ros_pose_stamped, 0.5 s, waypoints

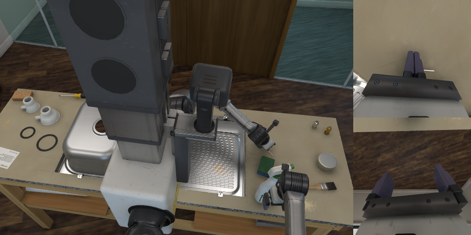R 447 45 262, -1 4 -100, 98 18 0, 94. L 469 482 22, 46 37 -81, 63 -78 0, 1. Base. Camera 186 -426 1273, -14 62 -77, 98 17 -3
right_pose: {position: {x: 0.4471, y: 0.0448, z: 0.2621}, orientation: {x: -0.639, y: -0.769, z: -0.012, w: 0.015}}
right_gripper: {position: 0.0940}
left_pose: {position: {x: 0.4688, y: 0.4819, z: 0.0221}, orientation: {x: -0.896, y: -0.318, z: -0.291, w: 0.102}}
left_gripper: {position: 0.0005}
base: {forward: 0.0000, left: 0.0000, turn_left: 0.000}

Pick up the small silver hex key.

right_pose: {position: {x: 0.4469, y: 0.0448, z: 0.3155}, orientation: {x: -0.639, y: -0.769, z: -0.012, w: 0.015}}
left_pose: {position: {x: 0.4695, y: 0.4823, z: 0.0760}, orientation: {x: -0.896, y: -0.318, z: -0.292, w: 0.102}}
left_gripper: {position: 0.0002}
